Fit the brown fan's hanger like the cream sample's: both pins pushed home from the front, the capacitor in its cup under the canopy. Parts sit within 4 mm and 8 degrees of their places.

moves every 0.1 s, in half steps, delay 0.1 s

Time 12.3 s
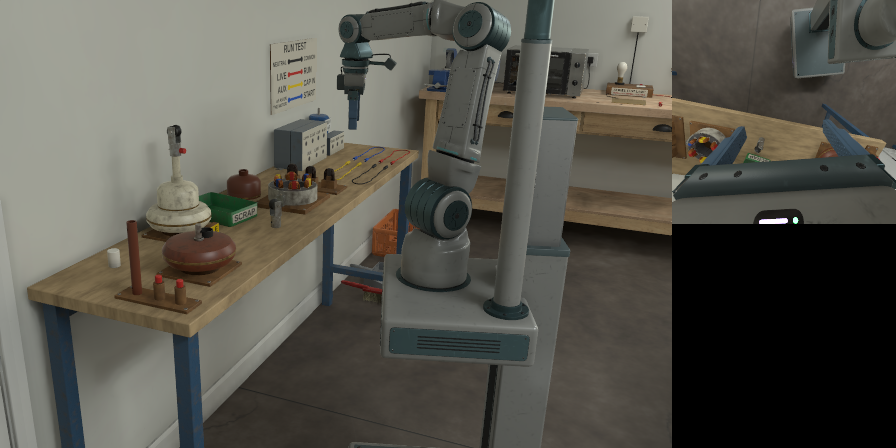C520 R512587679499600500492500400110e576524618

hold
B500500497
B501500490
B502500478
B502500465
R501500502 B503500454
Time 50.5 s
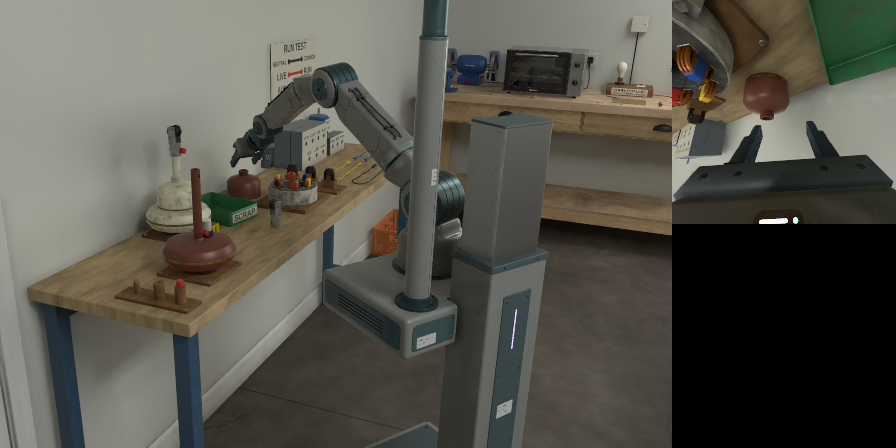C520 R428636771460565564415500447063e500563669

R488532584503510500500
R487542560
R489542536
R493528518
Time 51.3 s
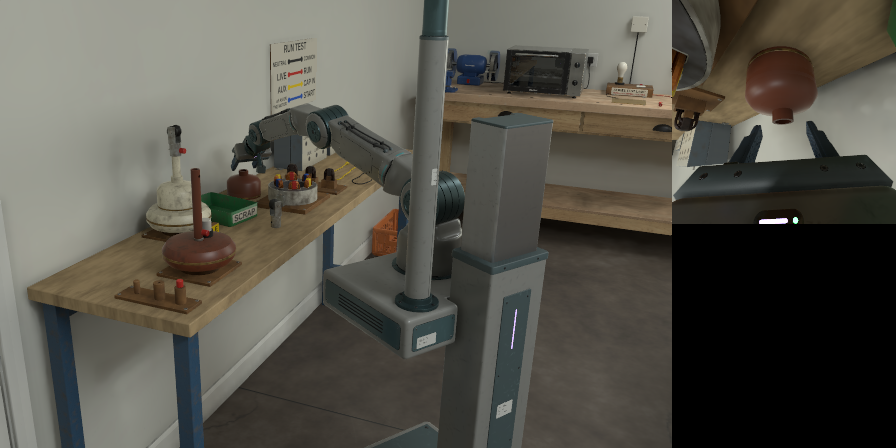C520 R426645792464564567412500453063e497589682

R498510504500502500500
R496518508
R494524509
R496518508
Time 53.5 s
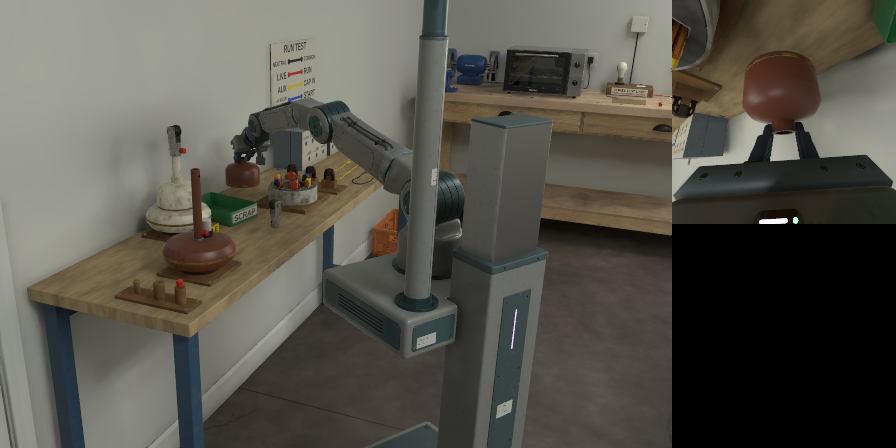C520 R424636790461564566414500449030e498586682

R491438399498466501500
R490442394498464501500
R491444392500464500500
R491446392500464500500
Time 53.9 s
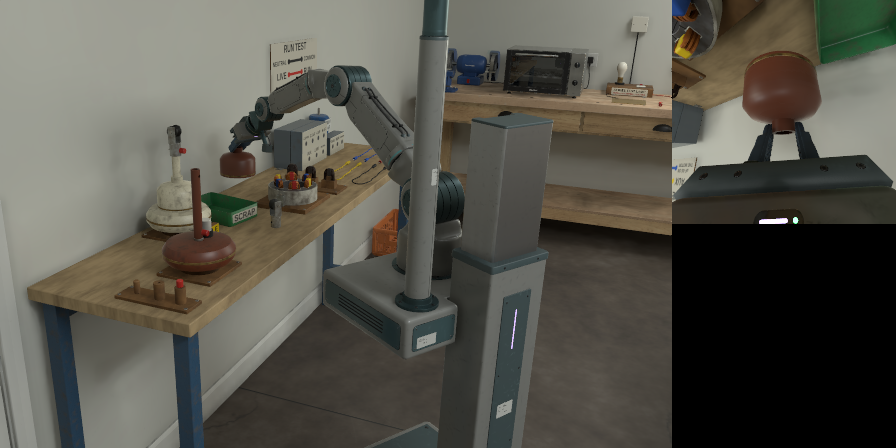C520 R423624770447564555428500431030e508562676

R491448389499464498500
R492450390497464500500
R491454389498464501500
R493454388498464501500
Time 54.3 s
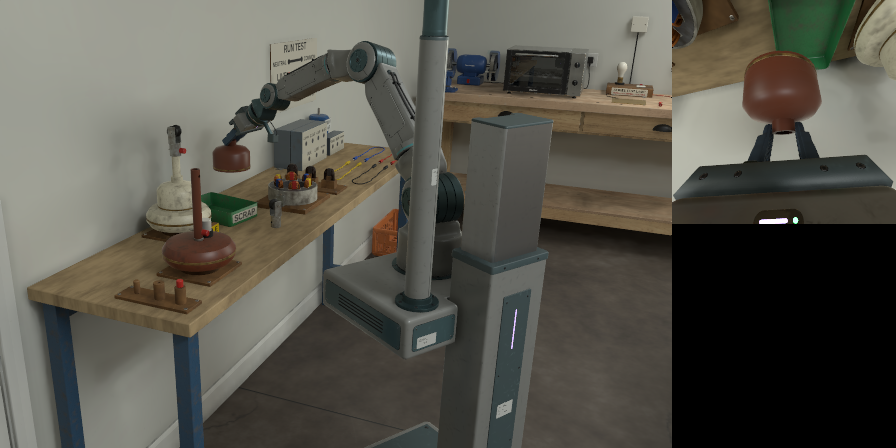C520 R421613747435564540447500415030e522548671

R493456388500464500500e565472496
R494456386500462500500e558478497
R494458386498464501500e551482494
R494458386497464500500
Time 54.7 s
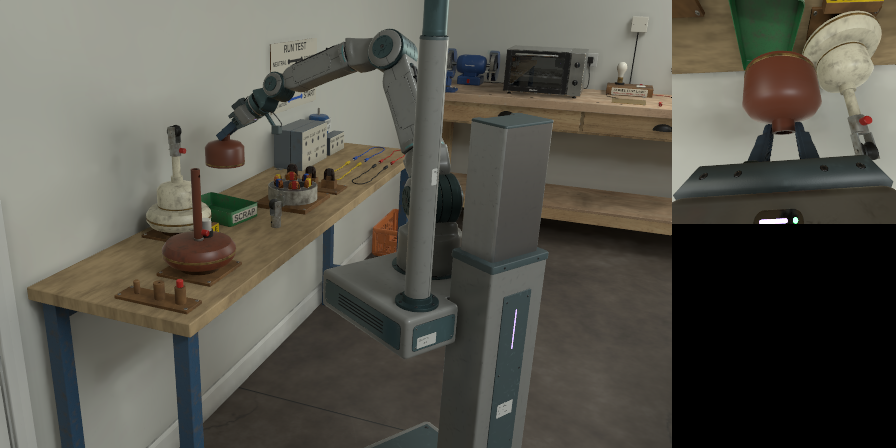C520 R420605724427564523471501404030e534541669

R494460386497464500500
R494462386498464501500
R495464384498464501500
R495462384500464500500
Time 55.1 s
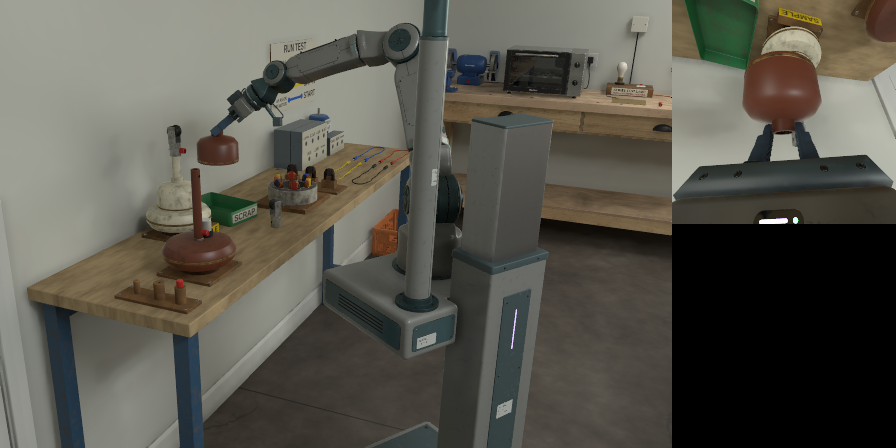C520 R419597700424564504495500400030e542538667

R496462385500464500500
R498464384498464501500
R498466384497464500500
R496466382497466500500
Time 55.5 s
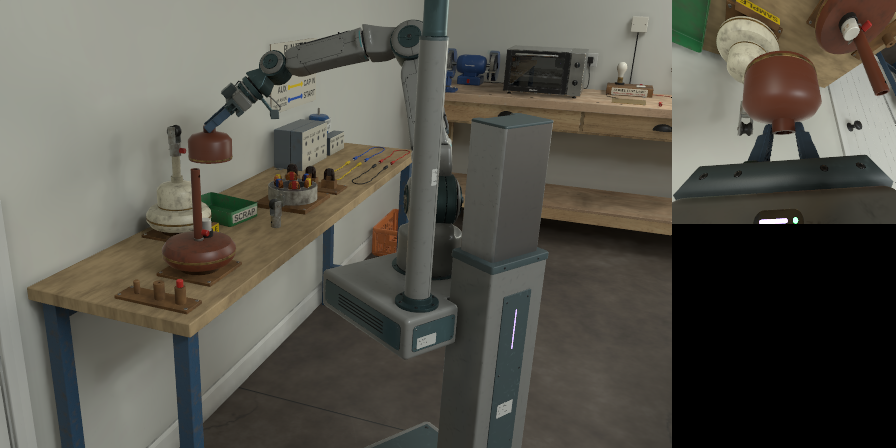C520 R418590676425564485520501402030e546536665

R496464382498466501500
R499466383500464500500
R499466386500464500500
R498468388500466500500
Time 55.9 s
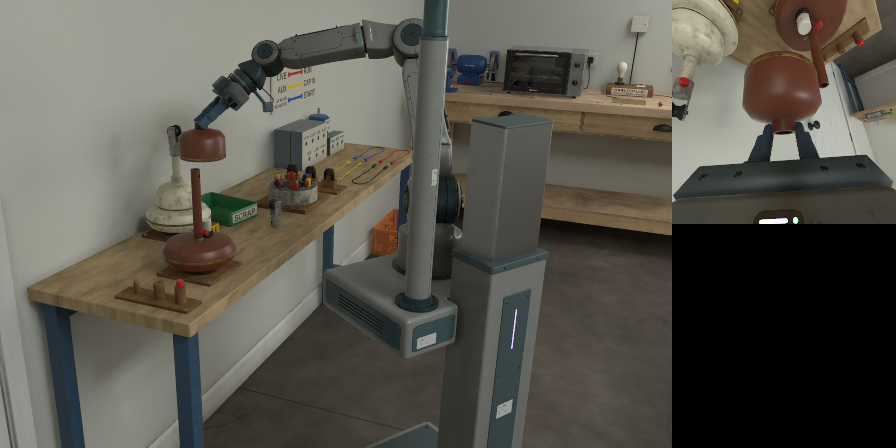C520 R418583652431565467544500410030e546535663

R499478403498472501500
R500490424498478501500
R501510454500486500500
R500524477500492500500
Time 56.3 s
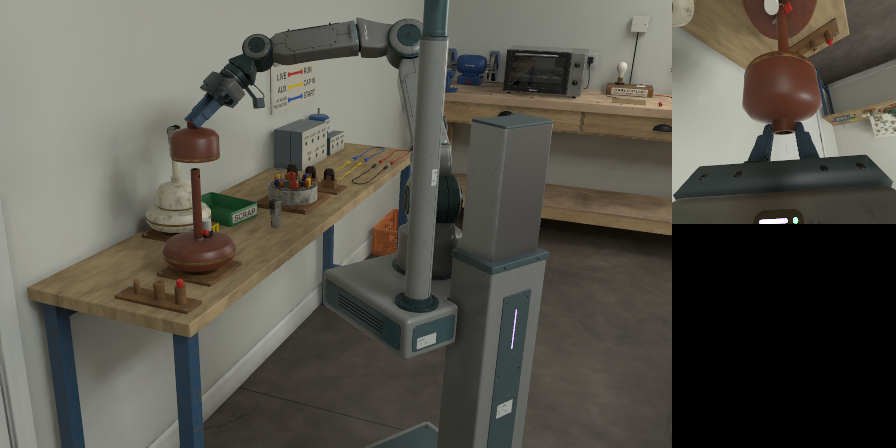C520 R418579633438564455559500420030e542535663

R500520493
R500508500
hold
hold
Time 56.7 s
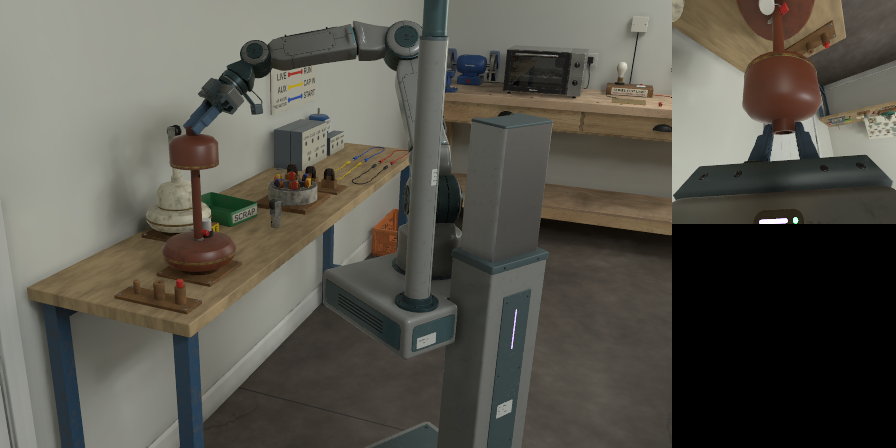C520 R418583632439564453561500421030e541537664

R501516502
R503536500
R503562500
R502576499
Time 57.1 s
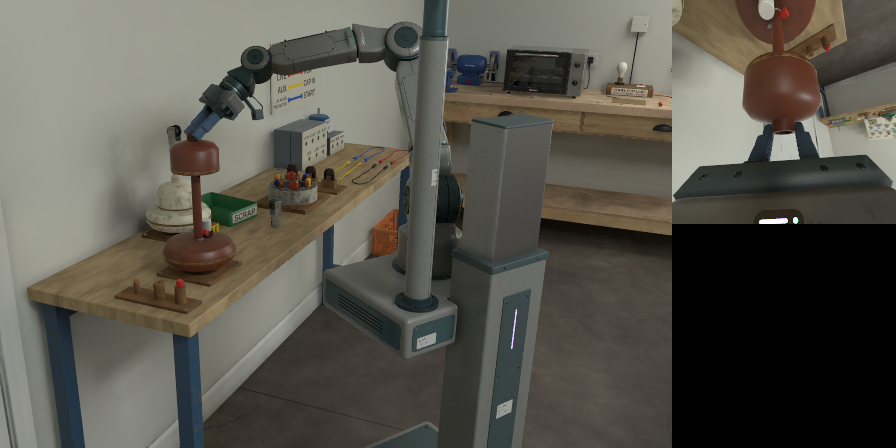C520 R418587632439564453561500421030e541537665

R500572500
R500558500
R502550499
R502550499
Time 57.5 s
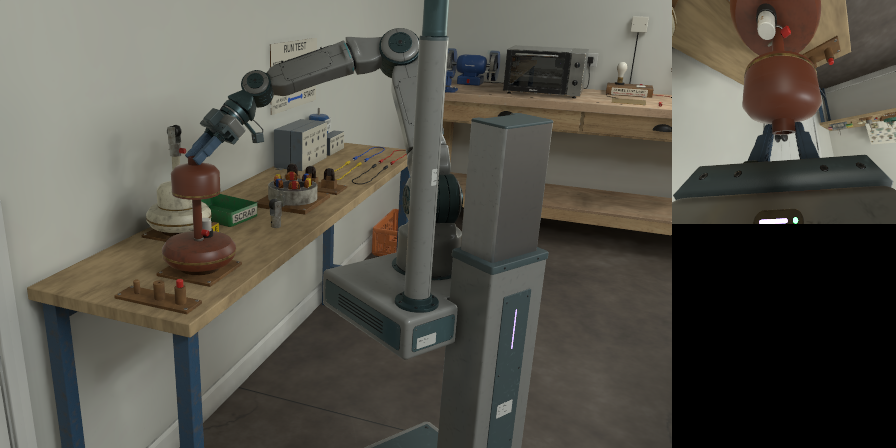C520 R418601632439564453561500421030e539541670

R501564502
R500578500
R500584500
R502576499
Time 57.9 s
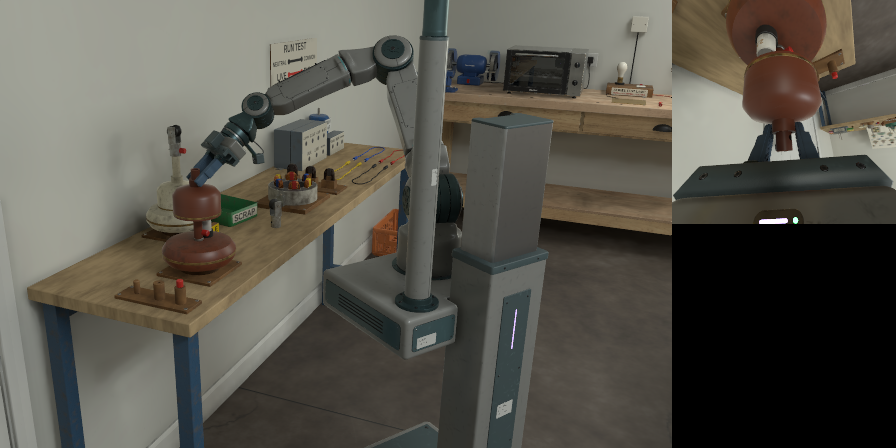C520 R418615632439564453561500421030e535546675

R502564499
R501550502
R502538499
R502524499
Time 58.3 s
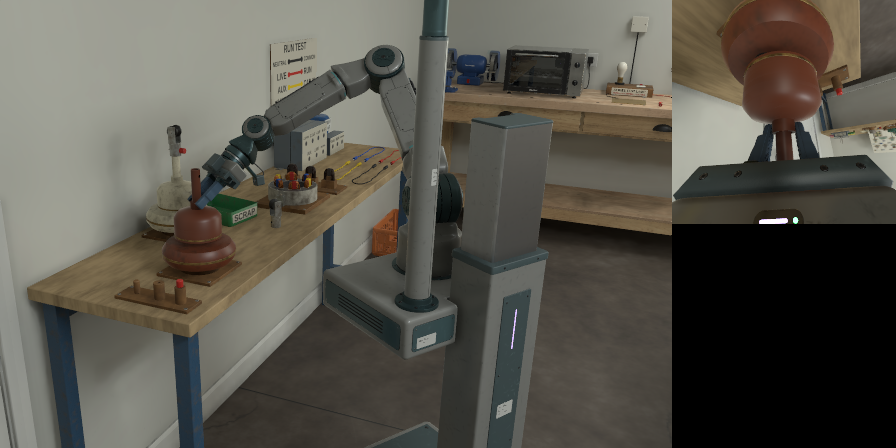C520 R418628632439564453561500421030e531552679

R502512499
hold
hold
R500504500502500499520
hold
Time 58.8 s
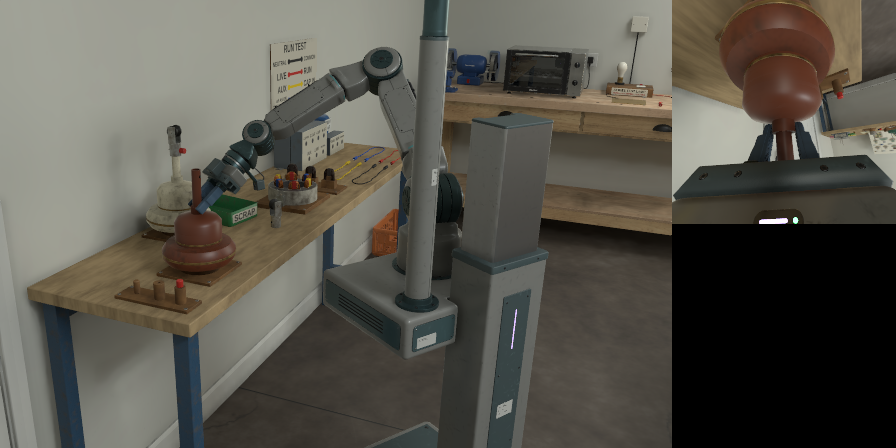C520 R418630631439564453561500421030e530553680

hold
hold
R504494505
R509490508
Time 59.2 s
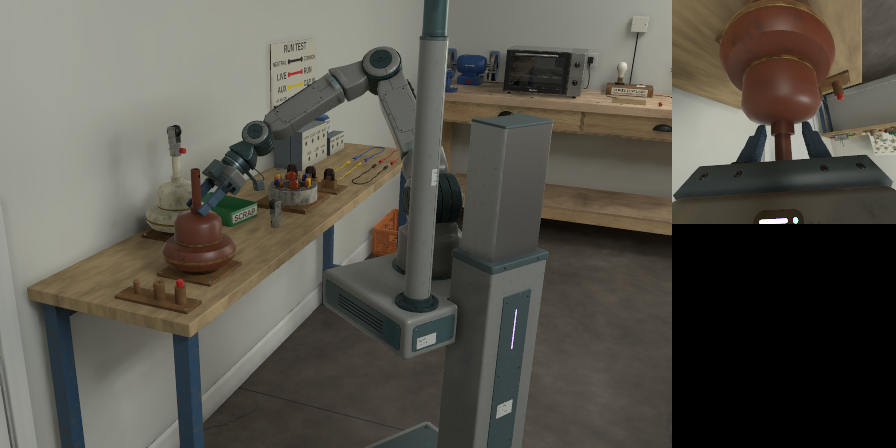C520 R418630631439565454561501421050e530553680

R520476517
R536462528
R551456547502500499500
R562460569504500495500
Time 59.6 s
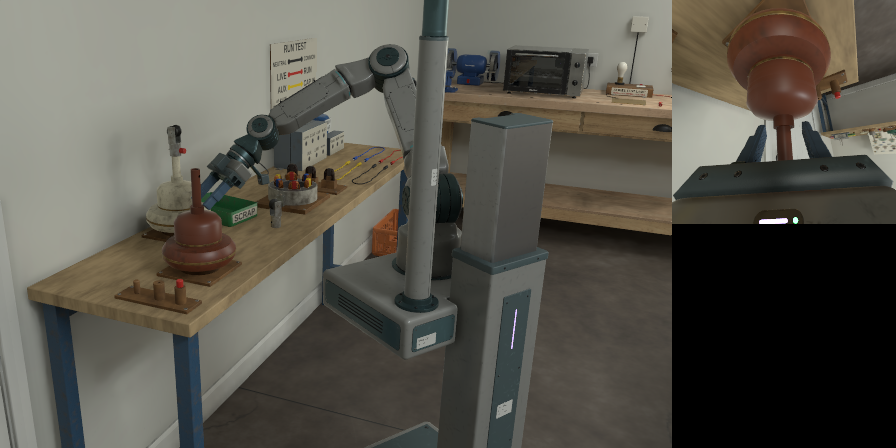C520 R422626635439565454561501421050e536551680

R559478588506500491503
R553502600510498487500
R545520606511498484500
R544526607512500483500
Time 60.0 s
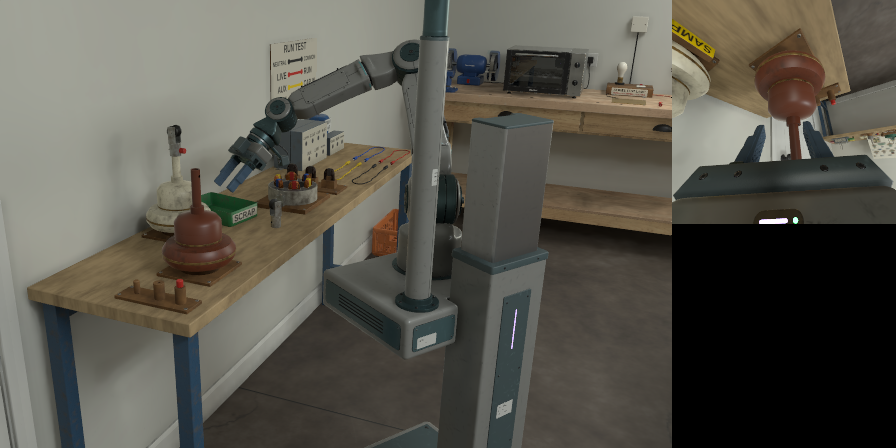C520 R434621651443570457561501421053e549548680

R545528609514500482504
R545528609514500482500
R543528610514500482500
R544528612514500482500
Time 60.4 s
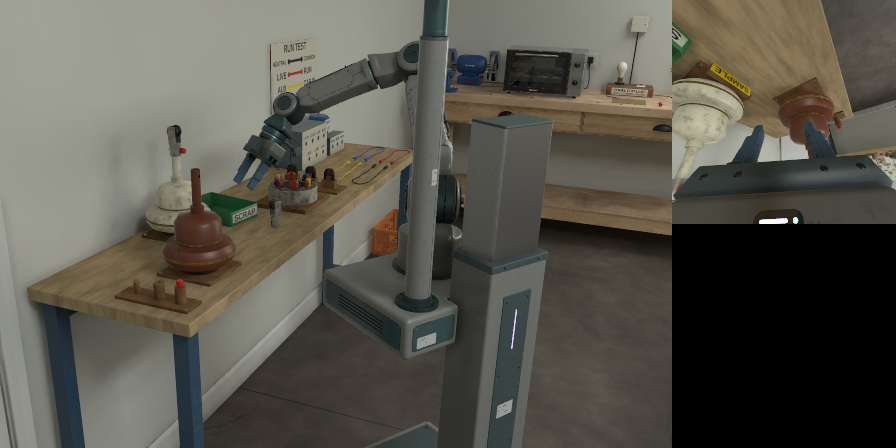C520 R442627673452580463562501421057e552549681

R545526609514500482504
R545526609512500483500
R544528607512500483500
R544532605512500483500
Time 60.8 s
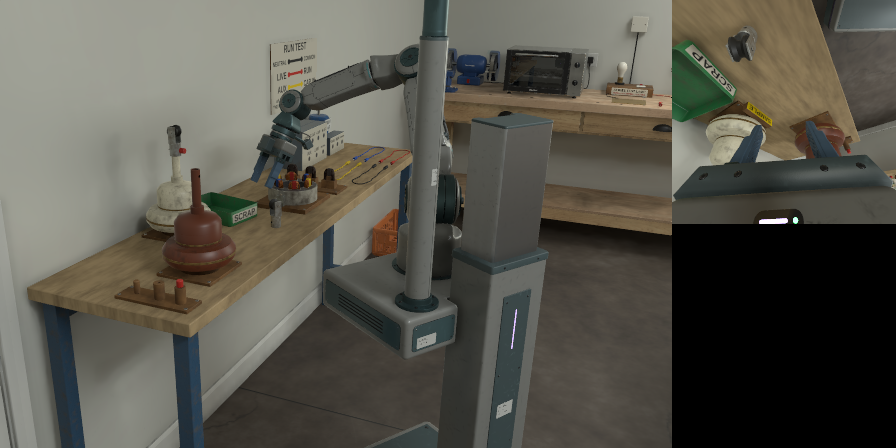C520 R451632696462588471562500421061e551552683

R535540589511500484500
R523554563509500488500
R509558536507500492503
R502546513
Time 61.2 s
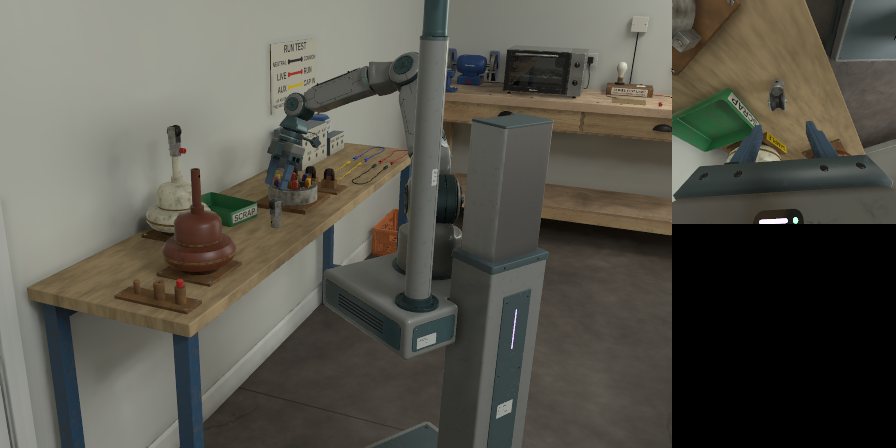C520 R459640714472593477562500421061e548557687

R498526501
R499512498
hold
hold
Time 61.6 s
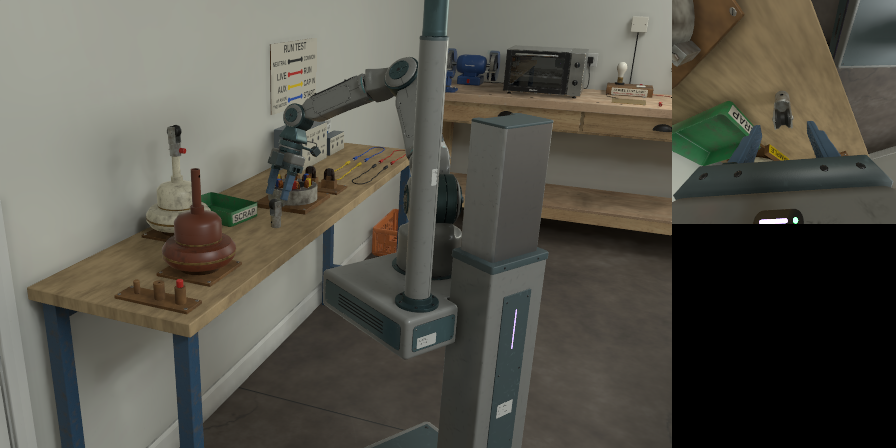C520 R459647716473594479562500421064e547560689

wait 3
R499510498
R496522498
R495536496
R495540496
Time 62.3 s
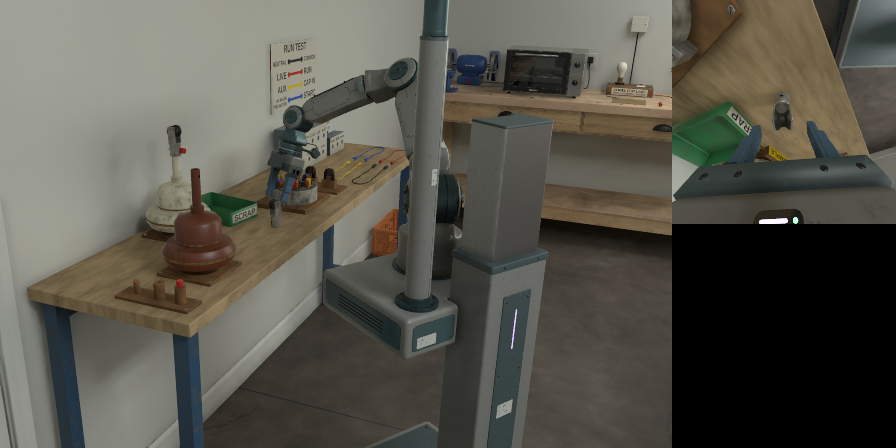C520 R458649716473594479562500421064e546561690

R495534496
R496524498
R499512498
hold
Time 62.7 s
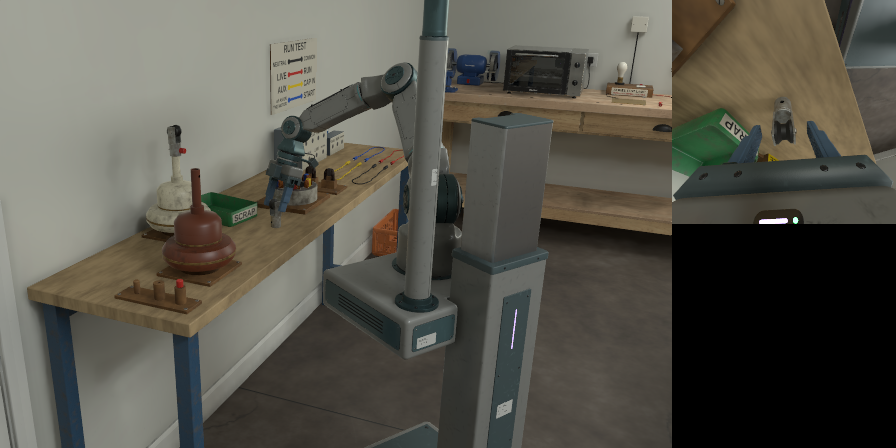C520 R457656715473594479562500421064e544564692

hold
R500498500500502500479
hold
R500500500500500500500
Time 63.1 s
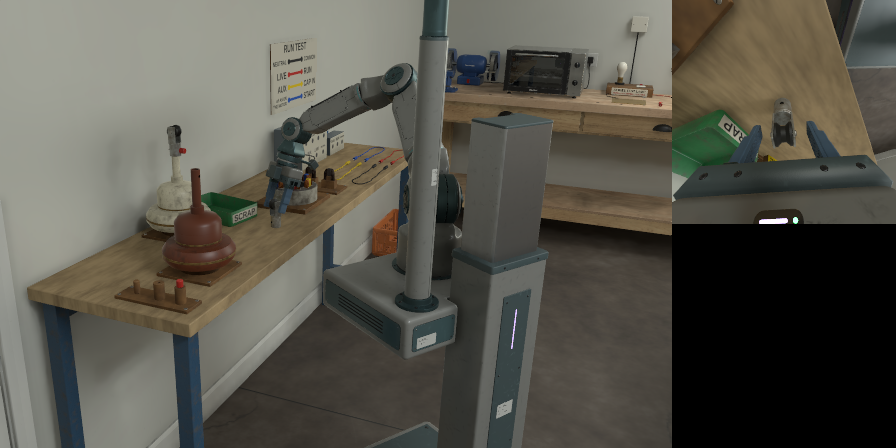C520 R457656715473594479561500421050e544564692

hold
hold
hold
R500500500500500500460
R500500500500500500460
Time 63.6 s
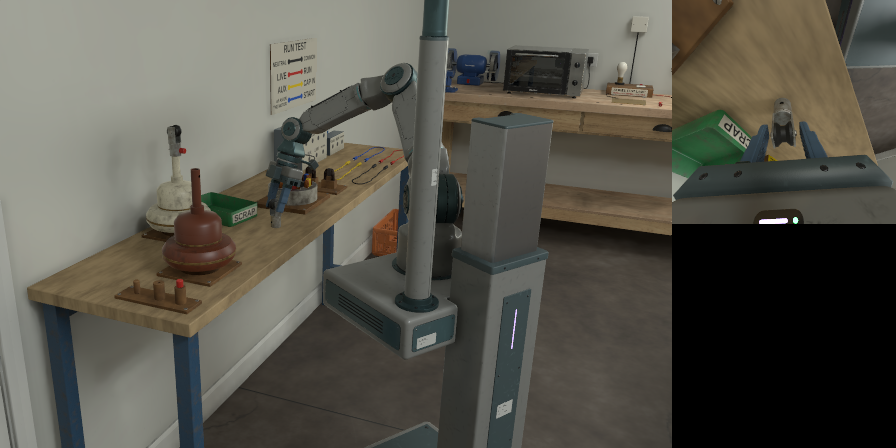C520 R457656715473594479561500421043e544564692

R500500500500500500471
hold
R500490500
R500472500
R497448492500504500500
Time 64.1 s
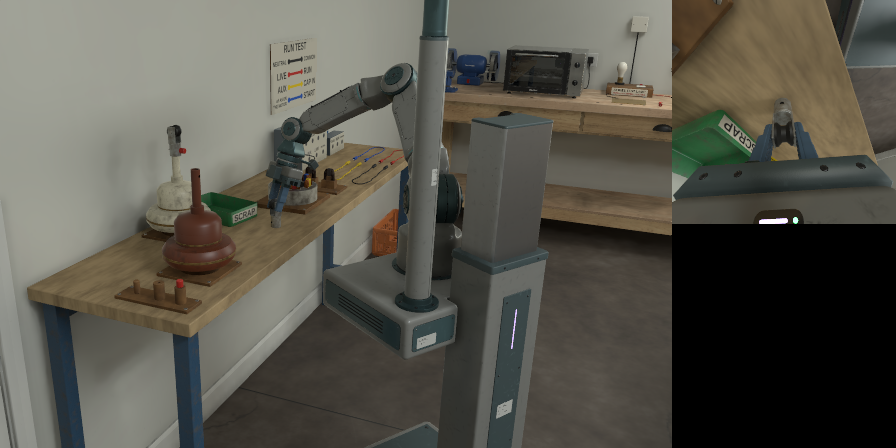C520 R457656715473594479561500421029e544564691

R490426477498508501500
R482418456498514504500e512448463
R473422435498522504500e509440453
R465430421496528505500
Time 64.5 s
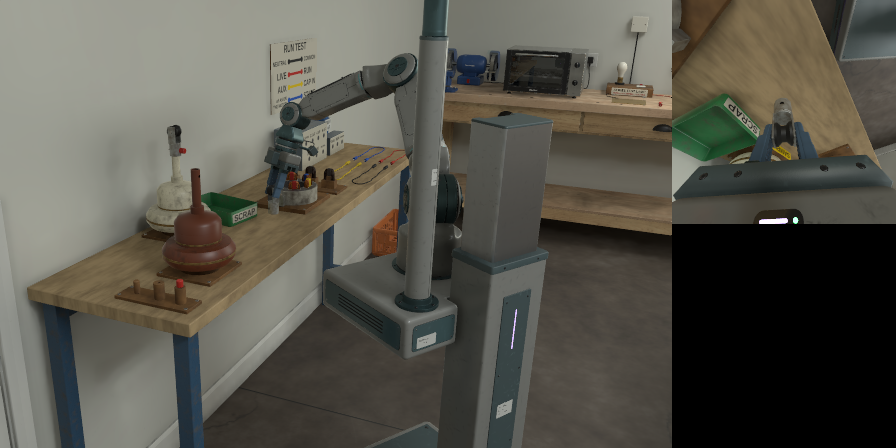C520 R455643711471594480557500418029e546556686

R463432415496530505500
R463434415496530508500
R464434417498530507500
R464436417498530507500
